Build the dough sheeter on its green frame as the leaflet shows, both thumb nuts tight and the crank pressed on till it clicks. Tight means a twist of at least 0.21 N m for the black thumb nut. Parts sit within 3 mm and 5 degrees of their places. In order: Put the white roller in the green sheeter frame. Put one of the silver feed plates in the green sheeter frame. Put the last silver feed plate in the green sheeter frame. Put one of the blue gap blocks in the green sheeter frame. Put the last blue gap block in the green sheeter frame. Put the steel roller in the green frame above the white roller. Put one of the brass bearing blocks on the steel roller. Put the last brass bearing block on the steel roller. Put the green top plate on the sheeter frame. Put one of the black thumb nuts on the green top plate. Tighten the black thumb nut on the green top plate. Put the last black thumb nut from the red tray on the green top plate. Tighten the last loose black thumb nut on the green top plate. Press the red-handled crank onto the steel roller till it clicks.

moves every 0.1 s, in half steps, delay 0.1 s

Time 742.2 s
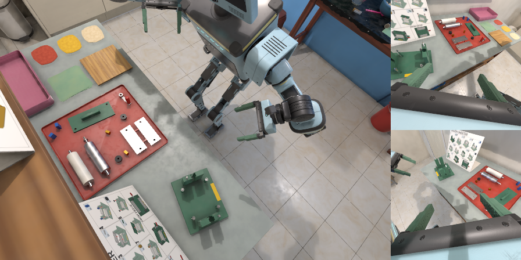C566 R482639409505563422401493488110e426650483 L556670331422563500499499600110e647693348

hold
R500494500 L500494500
R500480502e503488493 L500480500e493488497
R502462502e505474493 L500462500e489476496
R502450500498500500500e507460495 L500450500498500500500e489462496
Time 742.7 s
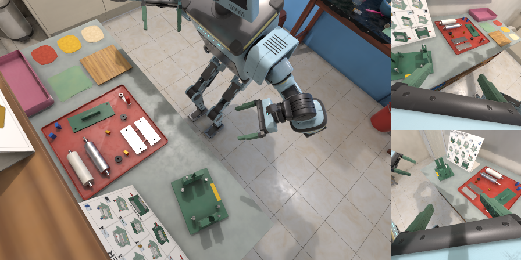C566 R483635409505563422401493488110e427649483 L556667331422562500499499600110e646692347

R500446500e507456495 L500446502e493456495
R500446500e508454497 L500444502e495454495
R500452500e506458501 L500452500e496456499
R498468498e507468507 L500468498e497468507
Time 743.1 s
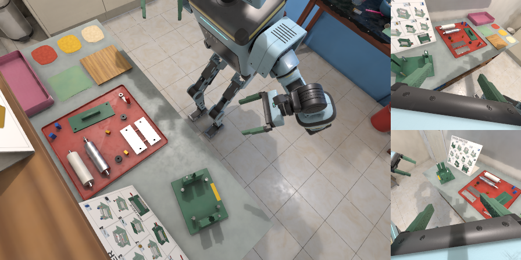C566 R483623409505562422401493488110e428640482 L556655331422562499499500600110e644682346

R498486498502500500500 L500488498502500500500e497484509
R498500498 Le499496504
hold
hold
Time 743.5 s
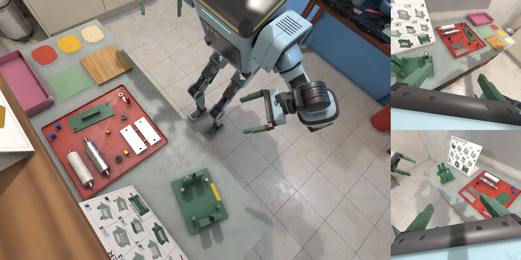C566 R482621408505563423401493488110e429636483 L556652331422563500499499600110e644678347

hold
hold
B501501503
B505502512
B511504524
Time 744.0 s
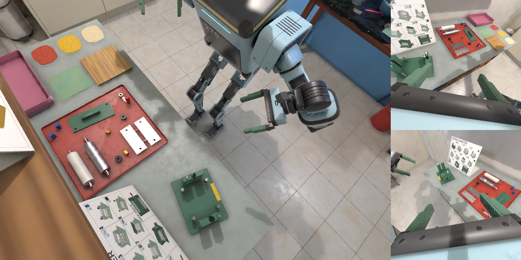C566 R482621408505563422401493488110e429636482 L556652331422563500499499600110e644678347

B517507536
B521509546
L499502496 B525511556
B528513564
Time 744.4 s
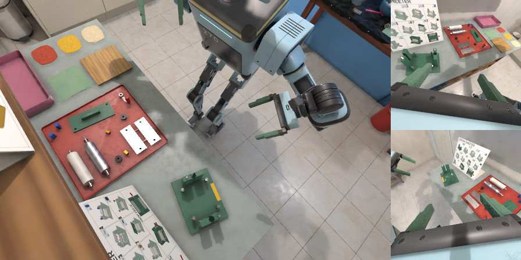C566 R485621394513563423403493478110e424635462 L566652324422563492489499599110e652678349

B531515570
B533516574
B534516577
B534516578
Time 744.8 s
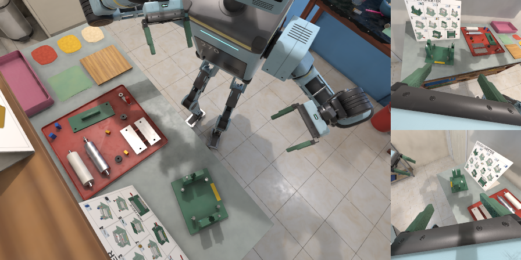C566 R497621361531563429411493455110e423635408 L593652312426562474466499594110e673678358

B533516577
B532515573
B529514567
B526512561
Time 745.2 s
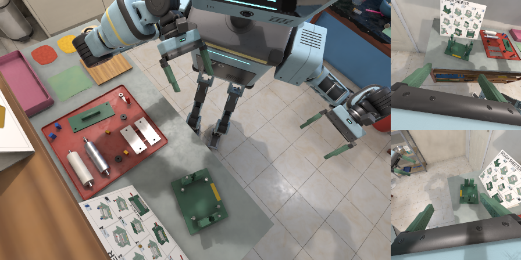C566 R514621337544563436422493438110e430635373 L617652308433562459447499585110e684678368

B523510553
B519508543
B515507532
B509504520
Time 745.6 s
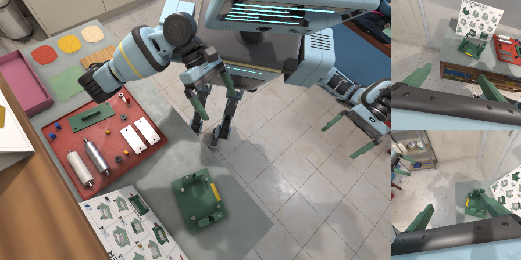C566 R531621320554563445433493426110e442635342 L637652308441562449434499575110e694678378

B504502509
hold
hold
hold
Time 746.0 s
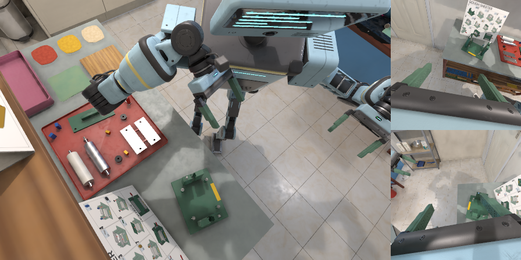C566 R535621316556563447436493424110e446635335 L642652309443562447431499573110e696678380

hold
R479514497500502502460
R457528497503502506460
R432544494505504507460
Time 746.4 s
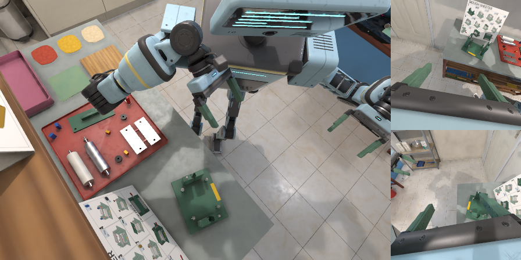C566 R534622316556563446435493424100e444636336 L642652309443562447431499573110e696678380

R418554493506504509472
R412562492506504511500
R412562494506504511500
R410562492504506512500
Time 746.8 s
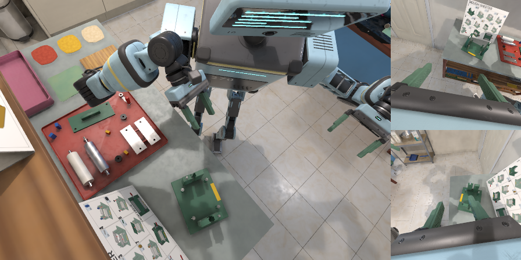C566 R517633314550569447434491426058e431646348 L642652309443562447431499573110e696678380

R410562492504506512500
R410562492506504511500
R412562492508504511500
R412562492506506511500
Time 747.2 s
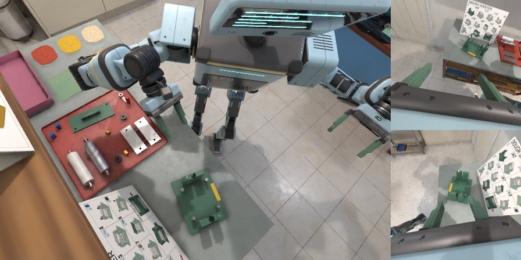C566 R497646312542574448432488428058e419653369 L642652309443562447431499573110e696678380

R410562494506506511500e472470606
R410560494506504511500
R412560494506504511500
R412562492506506511500
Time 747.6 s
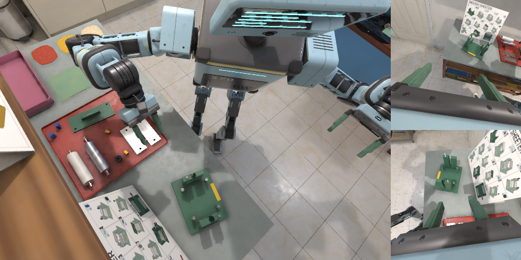C566 R478660310534579450430486430058e413648391 L642652309443562447432499573110e696678380

R412562492506506511500
R410562492506504511500
R410560492504504512500
R412560494504506512500
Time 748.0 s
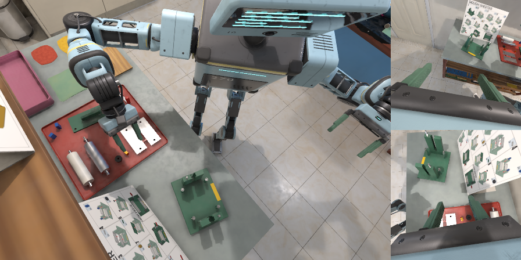C566 R458673308526584452429483432058e412638404 L642652309443562447431499573110e696678380

R410562494506506511500
R410560492506506511500
R410562492506506511500
R412560492504506512500
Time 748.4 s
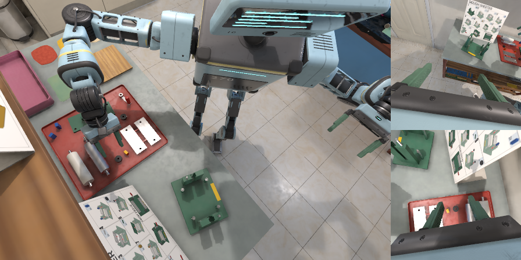C566 R436688306515588455428479434058e413636406 L642652309443562447431499573110e696678380

R412560492506504511500
R410560492506504511500
R410562492506506511500
R412560492504506512500
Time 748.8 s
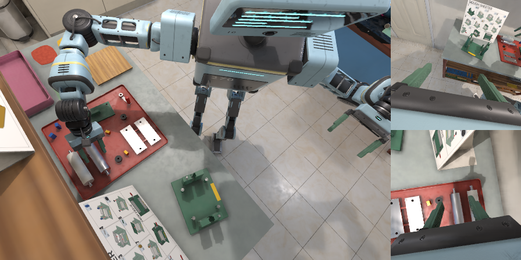C566 R416701304507591458428476435058e412641403 L642652309443562447431499573110e696678380

R418558493504506510500
R437548496503504508500
R459536496503502506500
R481520497501502504500
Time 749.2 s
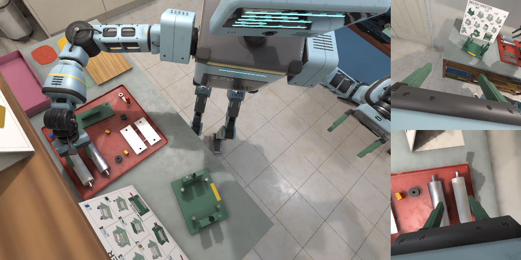C566 R401712303501592460427473437058e412647399 L642652309443562447431499573110e696678380

R496506499
hold
hold
R493516495
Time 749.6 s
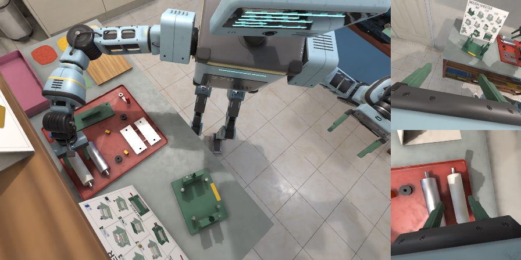C566 R399714303499592461427472438058e413649399 L642652309443562447431499573110e696678380

R487534492500502500500
R486542490
R487542492500502500500
R491540491
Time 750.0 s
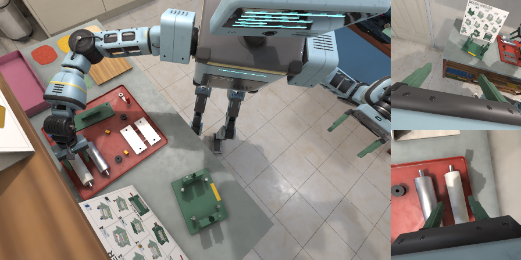C566 R397720301499592461426472438058e413654396 L642652309443562447431499573110e696678380

R491538493e504518485
R491534493
R493528495
R497518496
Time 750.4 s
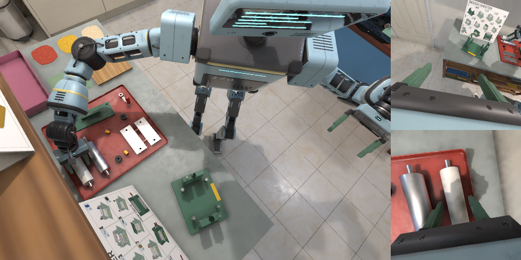C566 R395729300498592461426472439058e414658393 L642652309443562447431499573110e696678380

hold
hold
R500498502500500500460
R500500502500500500460
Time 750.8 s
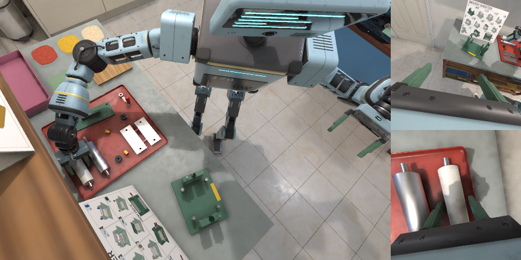C566 R394731299498592461426472439058e415660392 L642652309443562447431499573110e696678380

R500500500500500500460
R500500500500500500490
R500500500500500500490
R500500500500500500490
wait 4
R500478498
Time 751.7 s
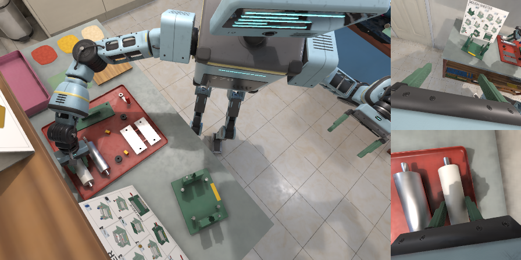C566 R394731299498592461426472439043e415660392 L642652309443562447431499573110e696678380

R500452498
R498422498
R502406500
R510398496498502502500
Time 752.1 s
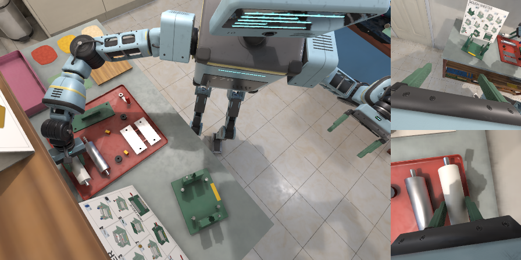C566 R394717299498592461426472439043e413654395 L642652309443562447431499573110e696678380

R523398492499504506500
R545410487500508512500
R564422482501512516500
R576432480499514518500
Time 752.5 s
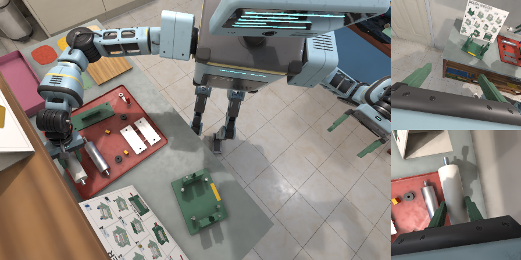C566 R404697297488592461425466443043e413650395 L642652309443562447431499573110e696678380

R581438477499514516500
R585446476498510511500
R589452476497508505500
R597460475496506499500
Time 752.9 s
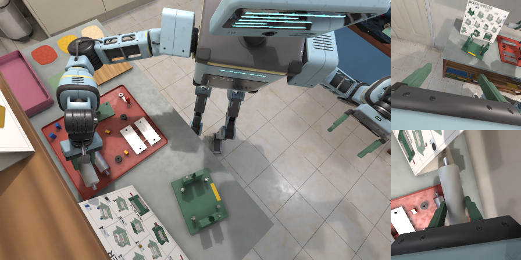C566 R419687293478590462424460449043e414653389 L642652309443563447431499573110e696678380

R601468474495504495500
R603476474494502491500
R603480474496502488500
R603484474496502488500e530518435
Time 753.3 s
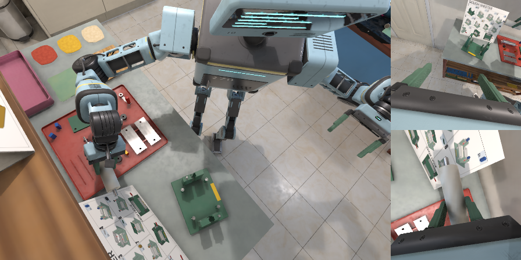C566 R441681288481590460421462453043e418660375 L642652309443563447431499573110e696678380

R605488473494502487500
R607492475494502487500
R607496475496500486500
R605500473498500486500e543510439
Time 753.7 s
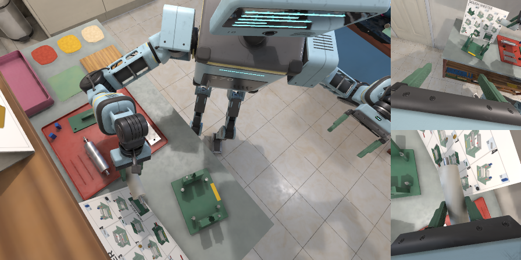C566 R465679282488590457416468455043e426664361 L642652309443563447431499573110e696678380

R605504475498502486500e542500443
R603508476498502486500e546506444
R603512476498502488500
R602522478502502489500
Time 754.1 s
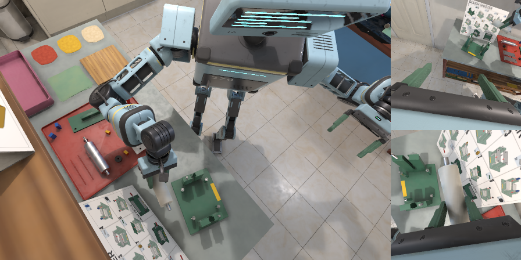C566 R490681276498590456413477457043e440667345 L642652309443563447431499573110e696678380

R600528478505504491500
R598540480507504493500e560502454
R594546481510504496500e562498456
R586550482514504498500e569508461
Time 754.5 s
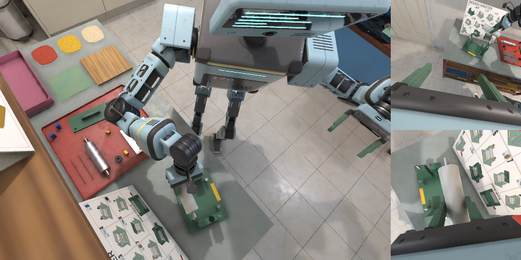C566 R509689272500592461411483459043e450669337 L642652309443562447431499573110e696678380

R581552485514504496500
R557546491508504497500
R530538495504502499500
R510520498
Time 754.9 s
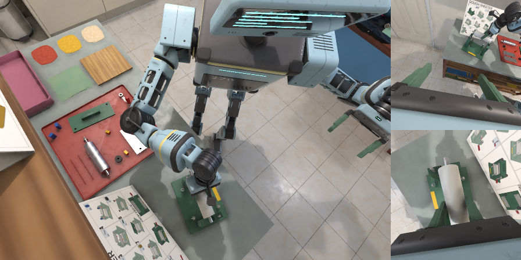C566 R524701269501595469409487460043e465673330 L642652309443563447431499573110e696678380

R502506500
hold
R498498502
R500498502
R504502501
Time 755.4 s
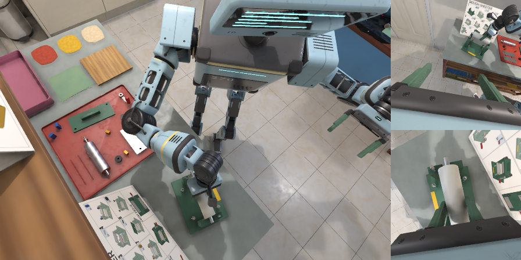C566 R524702269501595469409488460043e465673330 L642652309443562447431499573110e696678380

R509508503
R507514503
R502518502
R500520500
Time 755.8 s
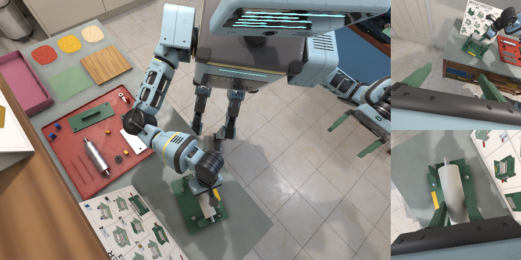C566 R526705269501595469409487460043e466675331 L642652309443562447431499573110e696678380

R500520500
R500520500
R500524500
R500532500
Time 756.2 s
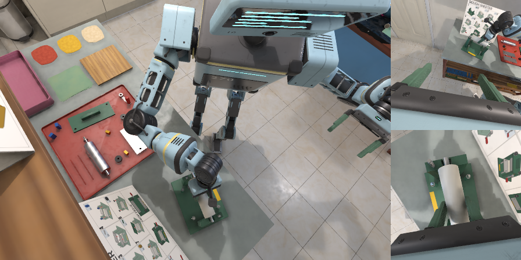C566 R525709269501595469409487460043e466676331 L642652309443562447431499573110e696678380

R500538502
R500540502
R500542500
R500540500
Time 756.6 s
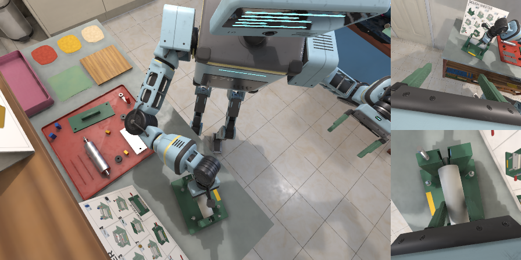C566 R525718269501595469409487460043e466680333 L642652309443562447431499573110e696678380

R500538502
R500528502
R500520502
R500510502
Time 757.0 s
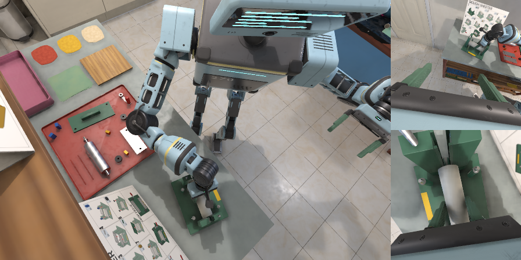C566 R525726269501595469409487460043e466683335 L642652309443562447431499573110e696678380

hold
hold
R500500500500500500514
R500500500500500500509
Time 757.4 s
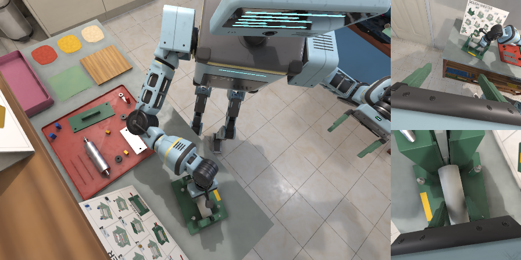C566 R525727269501595469409487460044e466684335 L642652309443562447431499573110e696678380

hold
hold
R500488500
R504462501
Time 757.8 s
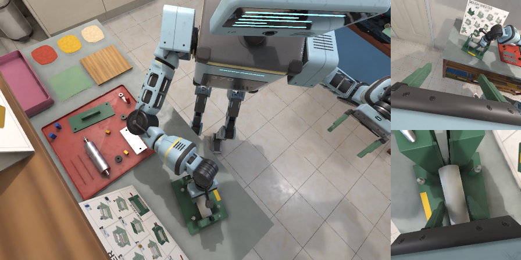C566 R525727269501595469409487460052e466684335 L642652309443562447431499573110e696678380

R506434501
R505414503
R490410514496498501500
R469420535491496497500
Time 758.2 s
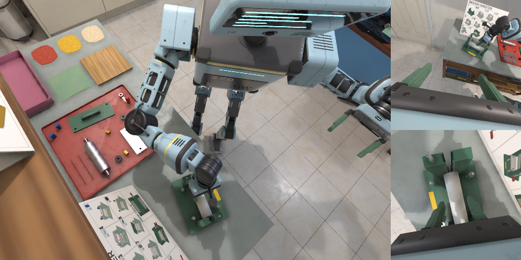C566 R526711270501595468409487460052e466679332 L642652309443562447431499573110e696678380

R450442556487494496500
R438460570485492496500
R431478578488492500500
R430490582494492503500
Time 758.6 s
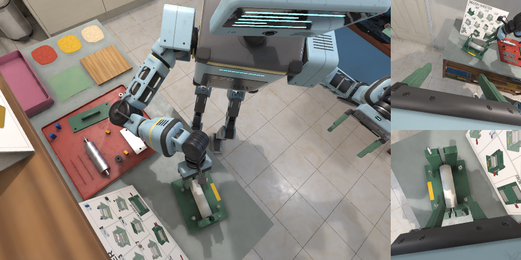C566 R515700282505591459411485457052e452676339 L642652309443562447432499573110e696678380

R428500584499494506513
R426506583502494510500
R424512581504494514500
R419518578506494513500
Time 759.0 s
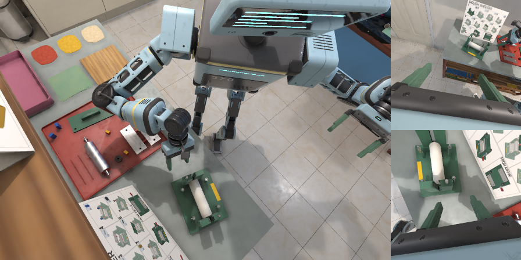C566 R497700302501591458415478452065e431673359 L642652309443562447432499573110e696678380

R414524568506496515500
R407526553504496515500
R406530547508494515500
R409536553514494510500
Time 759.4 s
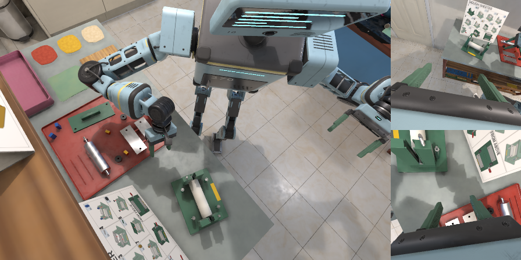C566 R477706315492592462420471448065e418664379 L642652309443562447432499573110e696678380

R428540570523494504500
R452542591532494497500
R468542602535494492500
R474540605537494490500
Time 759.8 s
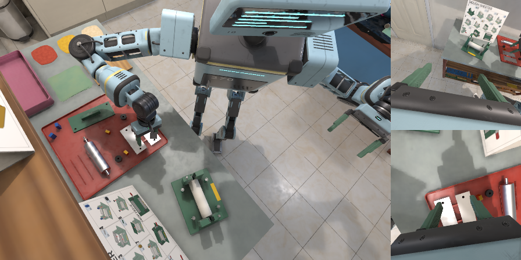C566 R466714330493597478422481441065e414654392 L642652309443562447431499573110e696678380

R480536590533494491500
R486532565525496492500
R492522538514498496500
R496510515506500499500
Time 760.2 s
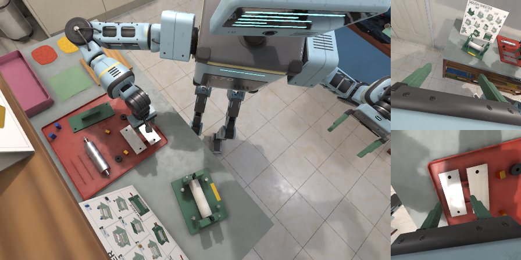C566 R461721348500600499423499436065e412644403 L642652309443562447431499573110e696678380

hold
hold
hold
R500518500
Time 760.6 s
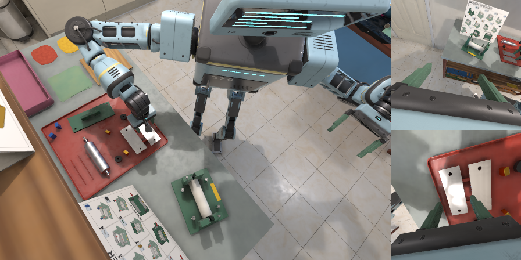C566 R461722348500600500423500436065e412644403 L642652309443562447431499573110e696678380

R502538502
R502544502500502498500
R502542500
R502538500
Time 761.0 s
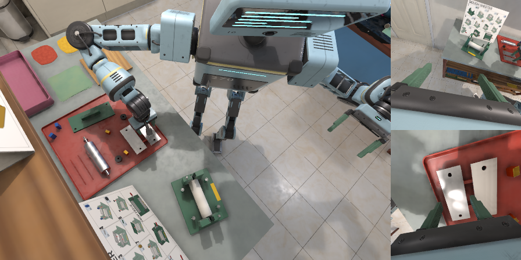C566 R461729348500600500423500437065e412647401 L642652309443562447431499573110e696678380

R502532500
R500518500
R500506500
hold
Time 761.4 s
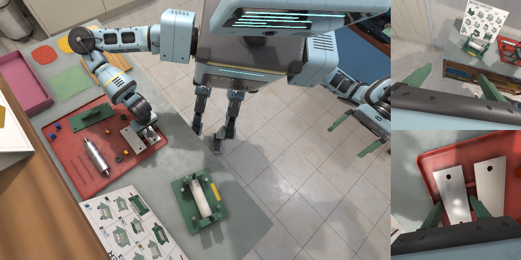C566 R462735348500600500423500436065e413651400 L642652309443562447431499573110e696678380

R500500500500500500460
R500500500500500500460
R500500500500500500460
R500500500500500500490
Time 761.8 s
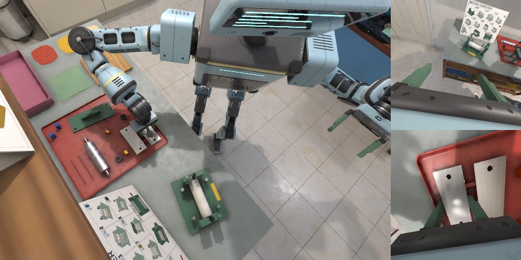C566 R462735348500600500423500436055e413651400 L642652309443562447431499573110e696678380

R500500500500500500490
R500500500500500500490
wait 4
R500478498
R500456490496500503500
R504452459485502506500
R507456426473504508500
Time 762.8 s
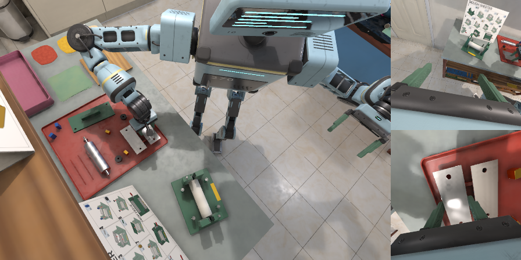C566 R462728344498600495422495437055e413649400 L642652309443562447431499573110e696678380

R511460405467504509500
R514460397463506512500e507538454
R521458400465506510500
R532456406469506507500
